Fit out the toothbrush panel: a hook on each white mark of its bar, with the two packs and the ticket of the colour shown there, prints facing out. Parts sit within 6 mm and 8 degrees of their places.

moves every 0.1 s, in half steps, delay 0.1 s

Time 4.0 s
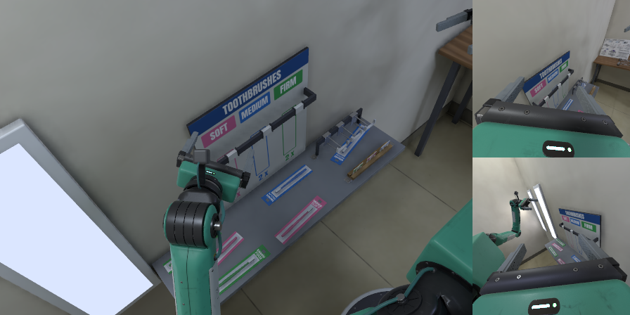C553 R614648440404514474476515596110e707722435 L477647373518526595593528475110e466710269

R501498499
hold
hold
R497520506500504494500
R490546515500510489460 L500496497
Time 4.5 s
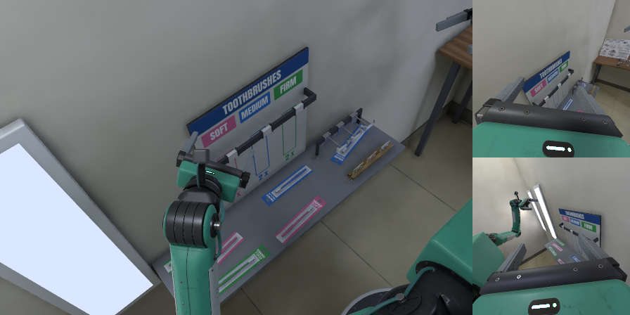C553 R614649440404514475477515596110e707722435 L477647373518526595593528475110e466710269

R481574527499514482460
R478590535498516474462
R475602538498518472500
R477602536498520472500
R478604535495520472500
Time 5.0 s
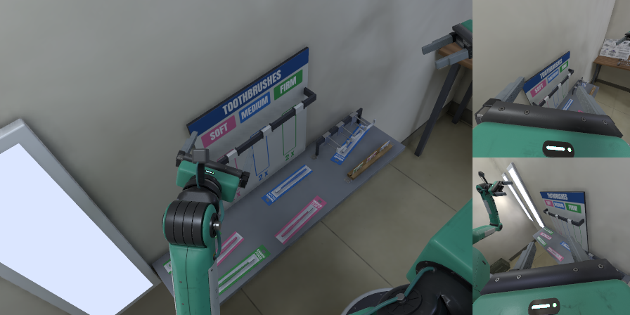C553 R608671449407533487494520598066e712724430 L477647374518526595593528475110e466710269

R480604534495520472500
R477606533496522470500
R477604531498522472500e510482502
R478602529496522473500e503486506
R480602531496524473500e496488513
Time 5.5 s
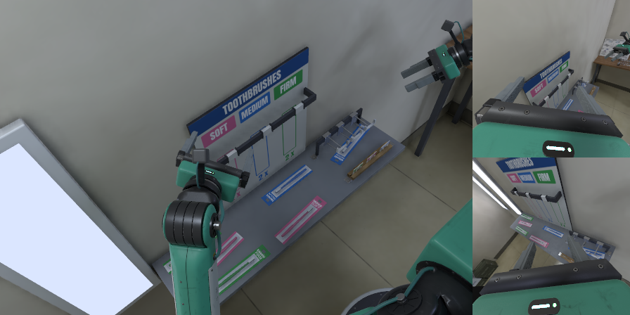C553 R601699458417556503518522596066e718721427 L477647373518526595593528475110e466710269

R480602531498524472500
R478604526498524472500
R478604526498526474500
R478602526498528474500
R480600525498528474500 L503498497
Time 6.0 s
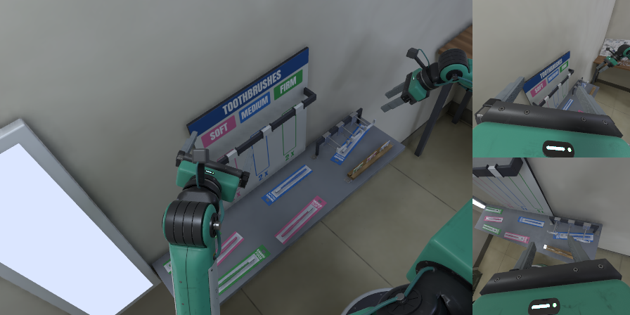C553 R594728466436575518544517588066e713721431 L477647374518526595593528475110e466710269

R478600524496528476500
R478600524498528477500
R478600524498528477500
R480598522498528477500
R481590521498526480500
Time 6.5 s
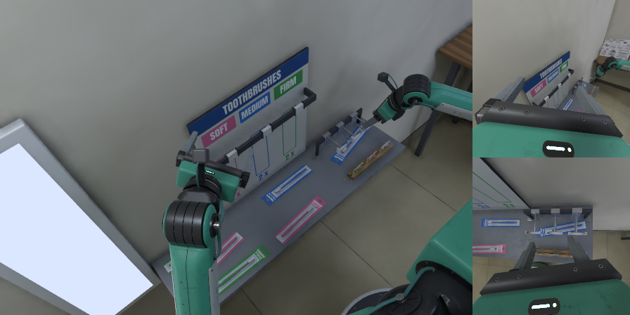C553 R588755473460587528568507573066e697733433 L477647373518526595593528475110e466710269

R484570515500522486500
R490546510502516490500
R497522503500508494500
hold
R503498500
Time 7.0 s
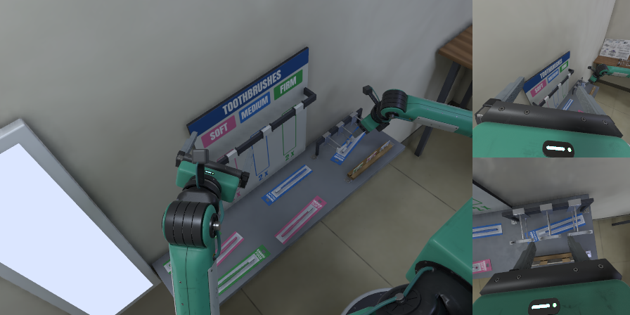C553 R584769476474591532578500562066e686740433 L477647373518526595593528475110e466710269

hold
hold
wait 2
R504496499
hold
hold
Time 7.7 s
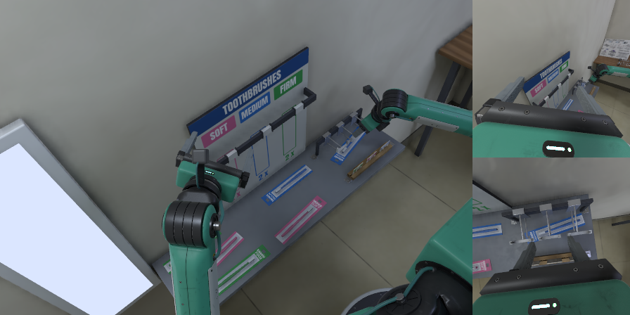C553 R585769477474591532578500562066e686740433 L477647373518526595593528475110e466710269

hold
R493516504
R484534512500502500500
R484544512500504500500
R490542507
R497538503
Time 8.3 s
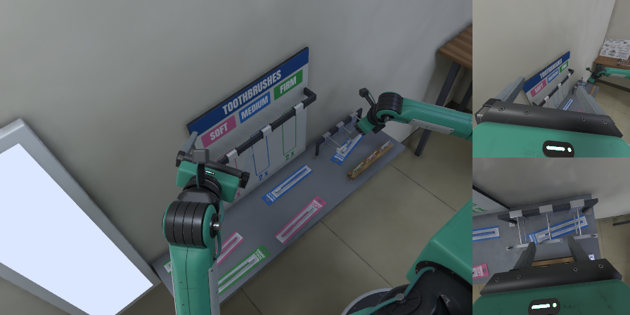C553 R582775479475591532579500561066e683742432 L477647373518526595593528475110e466710269

R500530500
R501518499
hold
hold
R501498499501500501485
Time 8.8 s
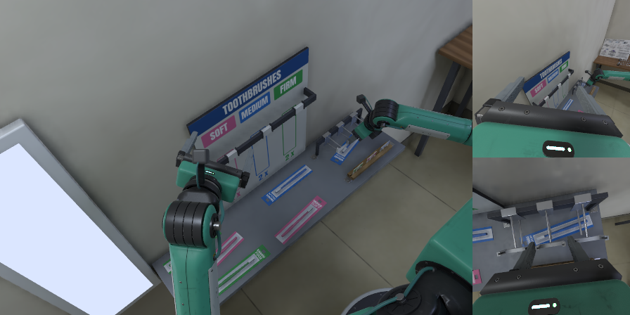C553 R581782479475591533579500561066e683744430 L477647373518526595593528475110e466710269

hold
hold
hold
hold
hold
R501478499500500500504
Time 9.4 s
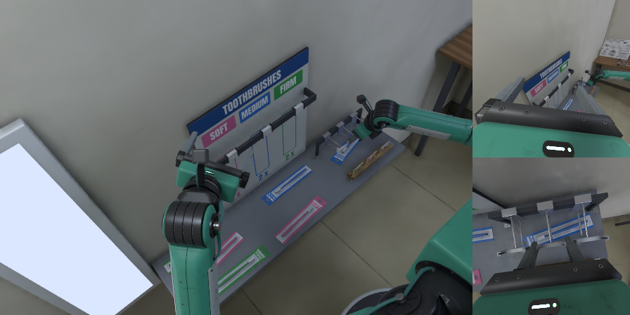C553 R581781479474591533579500561056e683744430 L477647373518526595593528475110e466710269

R503456497
R501438496
R497430491
R485418478
R472410463e457494519
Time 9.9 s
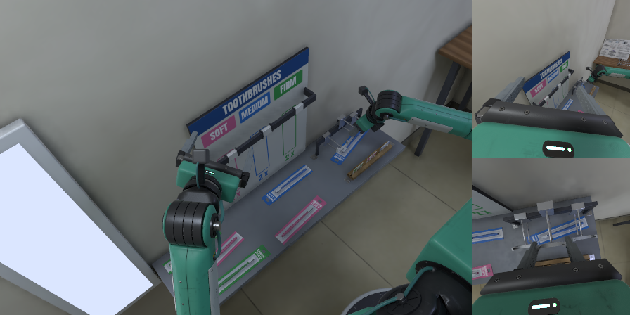C553 R581768478474591533579500561055e682741433 L477647373518526595593528475110e466710269

R460410450e444494523
R454416444e447472540
R449422438e449448557
R446426438e448434561
R443430435e439428558
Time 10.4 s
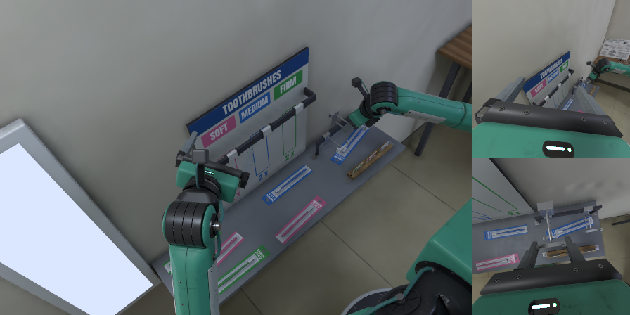C553 R569746463475591534579499561055e671735442 L477647373518526595593528475110e466710269

R442434434e432424554
R440436432497500500500e424422548
R438436432e419418542
R435438432499498501500e414412535
R433440434e413406528
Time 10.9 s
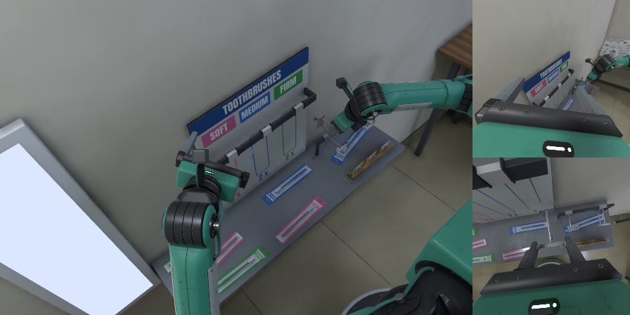C553 R553729446475591533579500561055e652715455 L477647373518526595593528475110e466709269

R432440435e411398519
R432440438e408398508
R429440438e410406498
R429444441e410414487
R428444445e413414478
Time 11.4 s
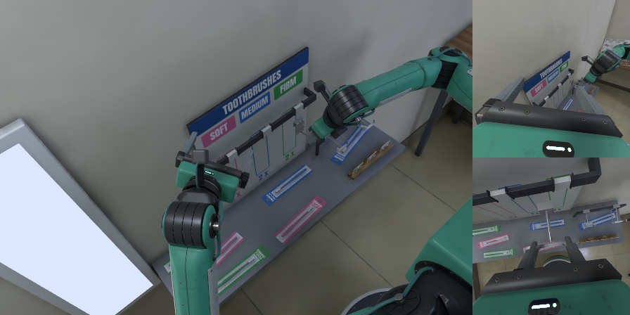C553 R534714428475591533579499562055e628689459 L477647373518526595593528475110e466710269

R432448449e423428474
R446458461
R464472474
R485484487
hold
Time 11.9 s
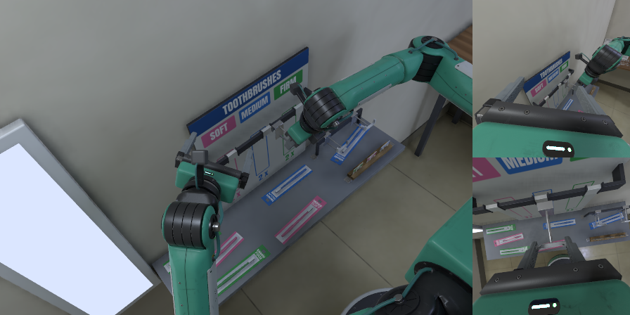C553 R519704417475591533579500562055e609673452 L477647373518526595593528475110e466709269

hold
hold
R488504511500500500505
R473512524499502499500
R467514529
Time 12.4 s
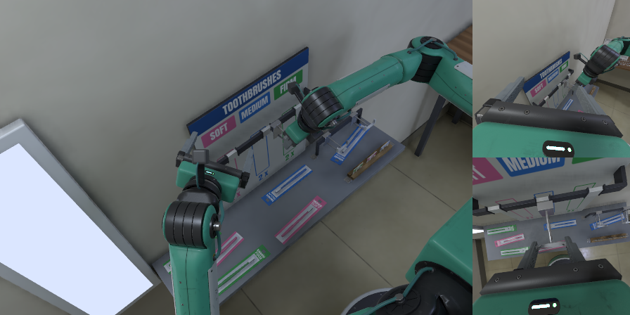C553 R517704419475591532579500562056e608673452 L477647373518526595593528475110e466709269

R470514529497500500500
R481514521
R493514513
R500516503
R503520500
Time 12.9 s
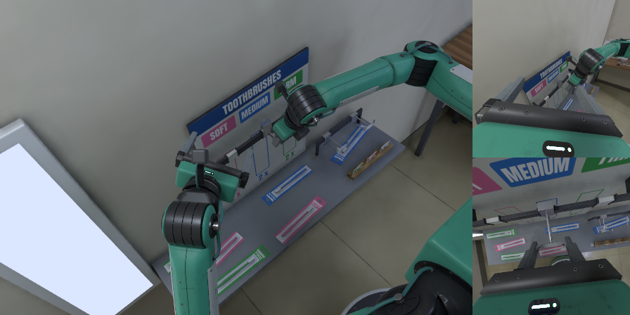C553 R511709424476592531579500561056e606675450 L477647373518526595593528475110e466709269

R503524500501500501500
R504524499503500503500
R504514499
hold
hold
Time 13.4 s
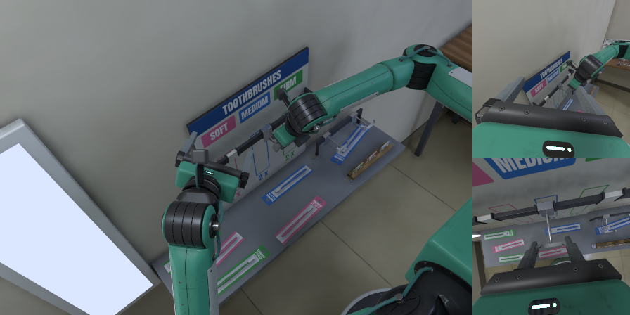C553 R511714424475591532579500561056e607678451 L477647373518526595593528475110e466709269

R503498500500500500510 L503518509500502492500
L501534516499504484500
L501526513e505500476
L503508503e497462445
R506498497 L504500496500500500500e496442432
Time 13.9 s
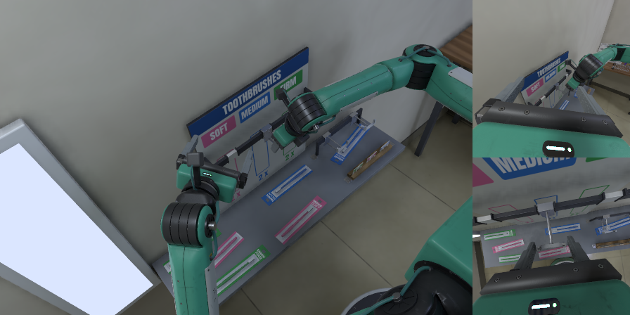C553 R511714424475591532579500561066e607678451 L476652376522525594594521473110e467712268

Le497440436
Le498436443
Le501438449
Le504440452
L503498497e505446462
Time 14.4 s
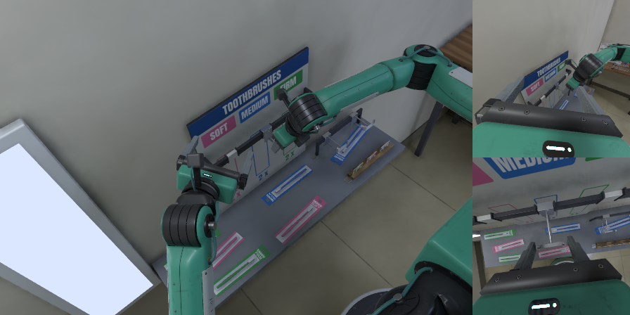C553 R511714424475591532579500561066e607678451 L477652376522525594594521473110e467695251

L503498497e505454470
Le505458476
Le503466483
L503504500500500497460e505472485
L503532511500500483460e504492487
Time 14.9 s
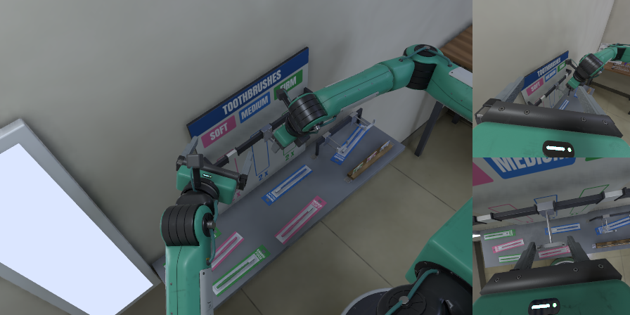C553 R511714424475591532579500561066e607678451 L477652376522524594594521473110e469682242

L502562523502500470460
L502580526504498463460
R503494500 L502580526505496462473
R506476494 L504578521506492463500
R510454490 L505576520506490463500
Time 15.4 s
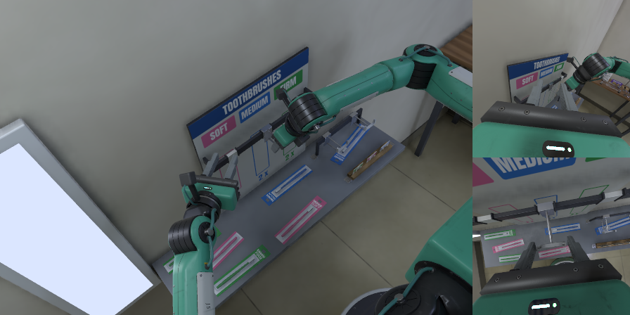C553 R511714424475591532579500561066e607678451 L476669382526514596597494474035e470683239

R513436488 L505574517505486465500
R519428490 L504574516503484466500
R540426501500502500500 L504576516503484466500
R562428515e548440521 L505576517503482466500
R583448531e573446530 L510574519502480468500
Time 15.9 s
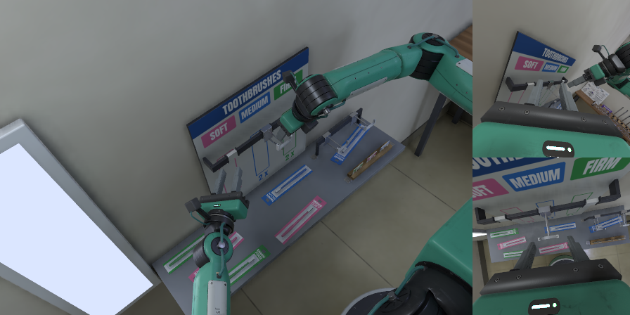C553 R517697423475591532579500561066e608670452 L476690387516502599592464486035e472692239

R597472543 L511574517499480467500
R602498552500500500500 L511578520496480467500
R598516556 L511578520495478469500
R589532555 L514578520494478470500
R587542555 L515580519492480469500
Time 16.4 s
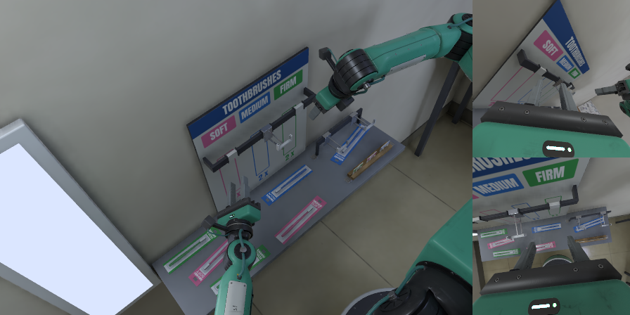C553 R541694436474591533579500561066e632665461 L478711392497501600578438503035e472702244

R580552554 L518580522489480469500
R575560552 L522580523488480470500
R573568552 L525578526486480471500
R568572554 L526578527485482470500
R563574551 L529574527484482471500
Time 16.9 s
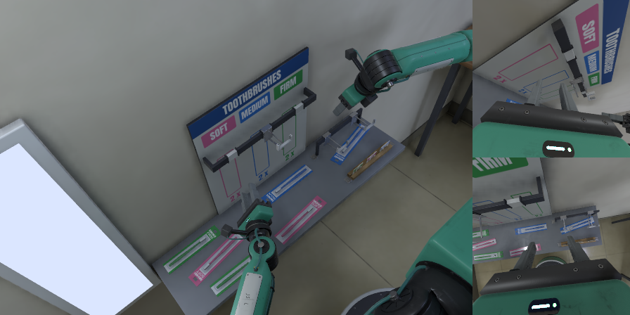C553 R560710451474591533579500561066e659675464 L482733399481514597555420522035e471712254

R560578548 L531574529482482470500
R557582548 L531572529481482471500
R556582549 L531568529481484471500
R553584549 L533566529479486470500
R551584548 L532564530478486471500
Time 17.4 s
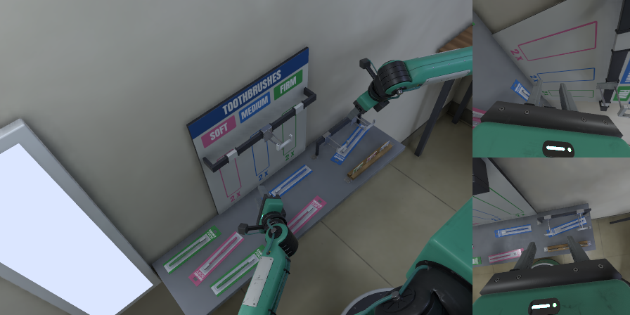C553 R575731465474591533580500561066e680685461 L490752408474535590527413542035e473724269

R553584546 L532558530478484471500
R553584546 L531556529478484471500
R550580546 L529552527478486471500
R551580548 L529550525476488473500
R553578546 L526546522476486473500
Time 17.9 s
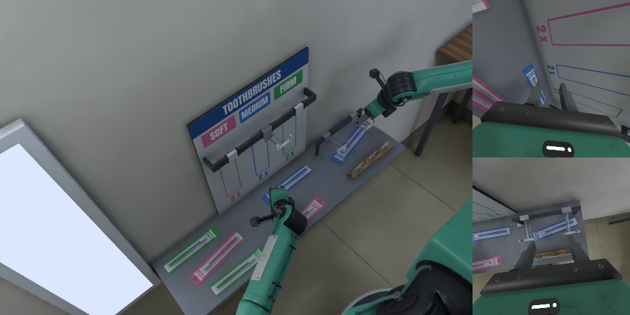C553 R589756480474591533580501561066e695692454 L499769417476561575494422562035e477733289

R550572543 L525540520476486473500
R540554533 L524538519476486473500
R528534523e507500496 L521536516476488473500
R513516510 L521532513476488473500
L521528510476486473500
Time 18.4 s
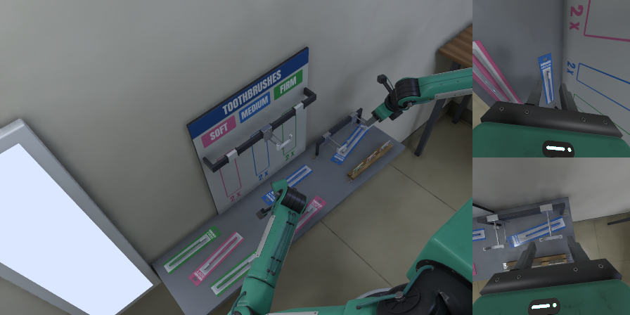C553 R598770489474591533580501560066e700694452 L504779422486579560470439574035e480735300

L520526509476486473500
R500496497 L520524506476488473500
L520522503476488473500
L518518502475488474500
L518514502476488475500
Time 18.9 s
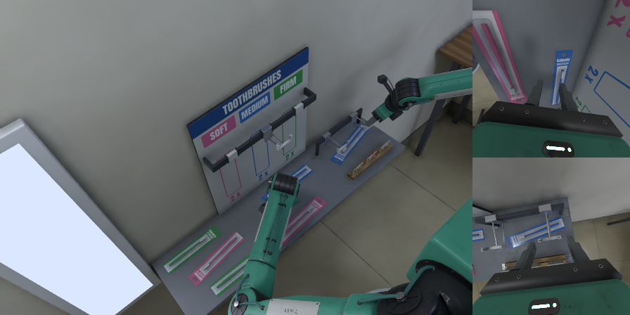C553 R598770489474591533580501560066e700694452 L510786425502592540449466579035e484736311

L518510499479490476500
L514508495483492480500
L510504496488494487500
L504500496493496493500
hold
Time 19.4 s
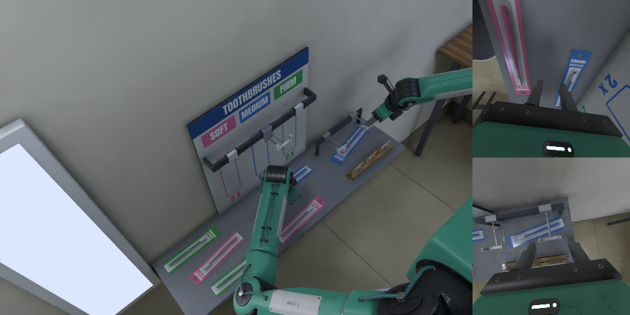C553 R598770489474591533580501560066e700694452 L514789425516595526439489578035e487737318

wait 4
R497496494
hold
L499498496
hold
hold
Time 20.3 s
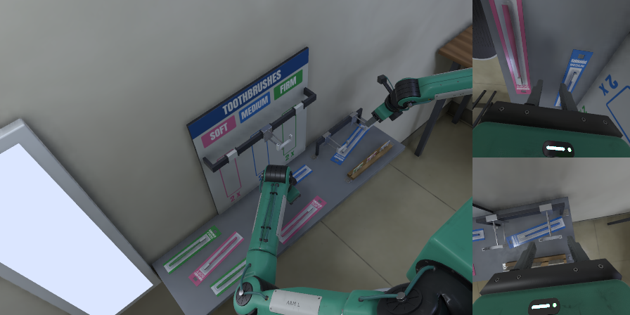C553 R598770488474591533580501560066e700694452 L513789425517595526438490578035e487737319

R493514504501498499500
R487530510
R487538510
R491536505
R496532501500498500500
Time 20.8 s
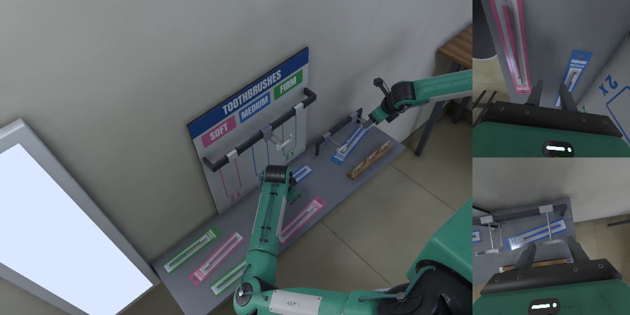C553 R596775490475591533579500561066e697696452 L513789425517595526438490578035e487737318

R499526499
R500514497
hold
hold
R500498497500500500486
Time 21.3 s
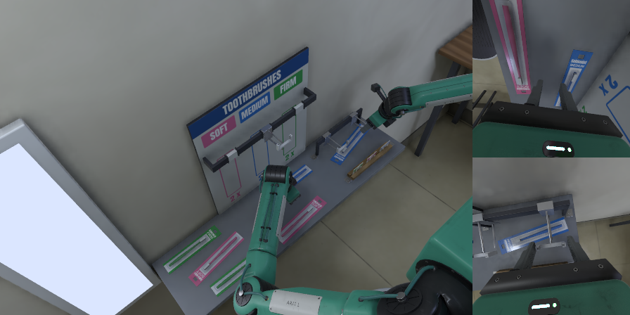C553 R595781491474591533579500562066e695699453 L513789425517595526438490578035e487737318

hold
hold
hold
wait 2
R500476497500500500504
R500454497
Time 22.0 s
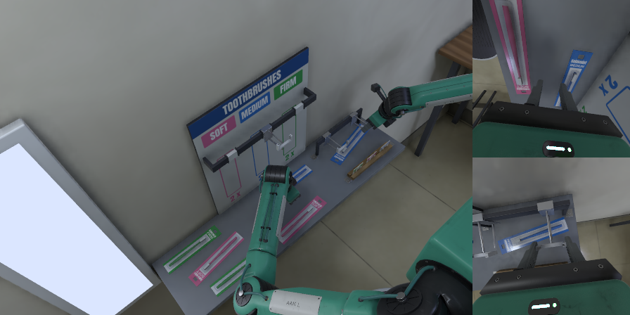C553 R595781491474591532579500562056e695699453 L513789425517595526438490578035e487737318

R499436496
R496430490
R486416477501502501500e503472506
R475406463e493470510
R466404450 L500498497
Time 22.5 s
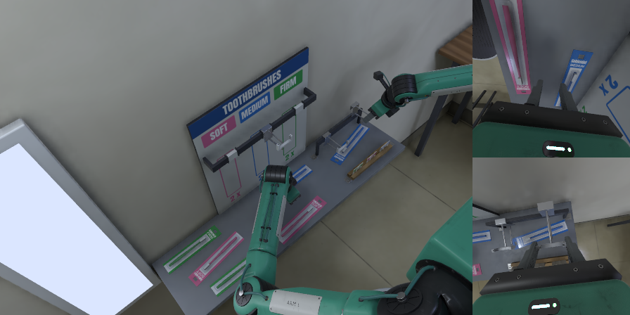C553 R593763488474591533579500561055e698693453 L513789425517595526438490578035e487737318

R459410443
R455416435
R450420434
R448424431
R445426428e436480526
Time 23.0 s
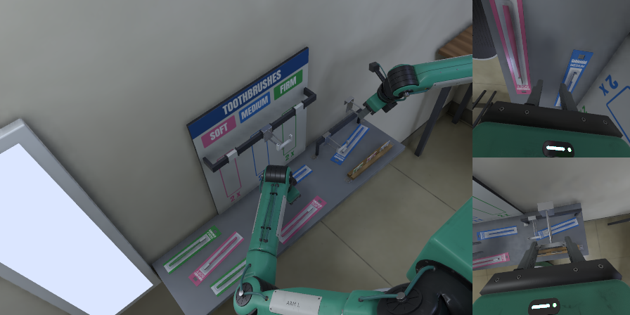C553 R581738470474591533579500561055e689688457 L514789425517595526438490578035e487737318

R442430428
R439432431
R436434431
R432436432
R425440436
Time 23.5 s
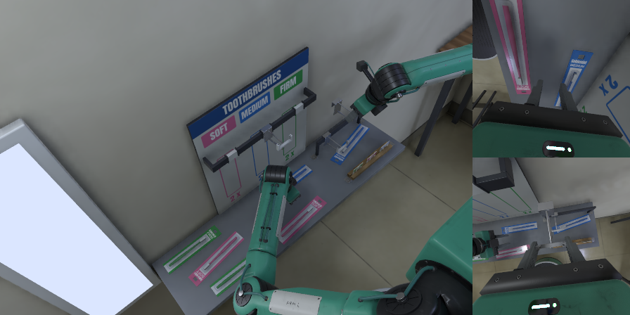C553 R567722454474591533579500561055e673684462 L513789425517595526438490578035e487737318

R419440442e392476509
R418444449501500501500e390470501
R420450457e400472497
R436464470e422480494 Le497500506
R455474482
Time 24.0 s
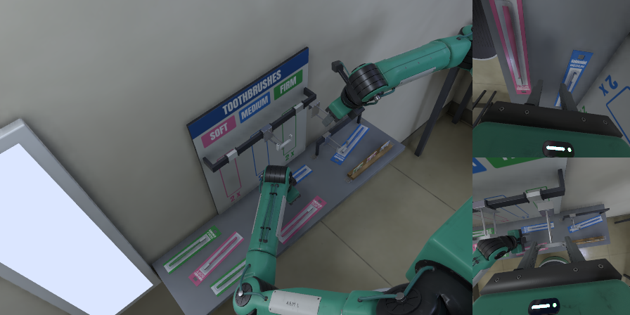C553 R547709440474591533579500561055e645677463 L513789425517595526438490578035e487737318

R478484491
hold
R501498499
hold
hold
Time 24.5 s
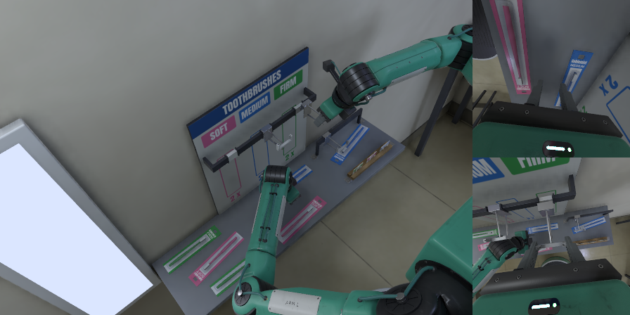C553 R542706438474591533579500561055e638675462 L513789425517595526438490578035e486737318

R501498499
R503498500
hold
hold
hold
R491500511499500499505
